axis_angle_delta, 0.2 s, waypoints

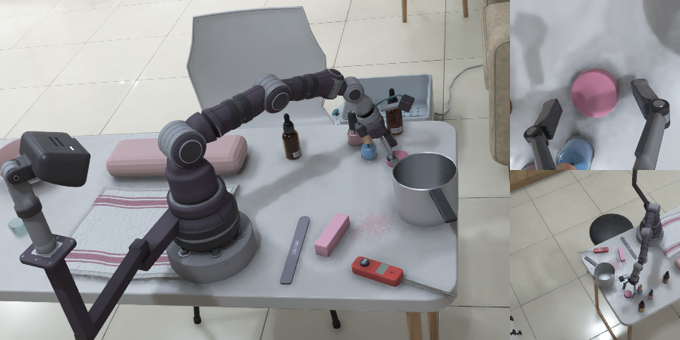R 249 356 22, 31 23 -92, 43 -90 -8, 68. Camera 712 -852 908, -46 69 -56, 88 44 -19

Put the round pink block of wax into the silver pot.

position: 0.0 0.0 0.0; rotation: -0.30 0.69 -0.66 0.2; gripper: 3.2
